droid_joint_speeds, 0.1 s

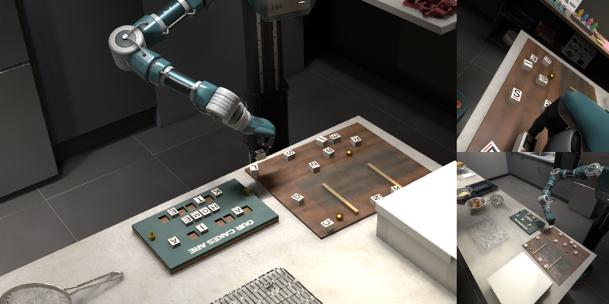R joints 42 67 -67 109 102 -57 -71, 379 -184 94, 0 1 -100, -13 99 1, 13, tips 15 27 124, 15 65 125, 6 45 62, -10 42 56, -22 42 51. Torso joints 888. Base. Camera 1990 -693 1268, -80 21 -57, 30 95 -7

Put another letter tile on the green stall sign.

[-0.25, 0.44, 0.14, -0.12, 0.18, 0.63, 0.31, 1.00, 0.000, 0.000, 0.000, 0.000, 0.000, 0.000, 0.000, 0.000, 0.000, 0.000, 0.000, 0.000, 0.000, 0.000, 0.000, 0.000, 0.000, 0.000, 0.00]
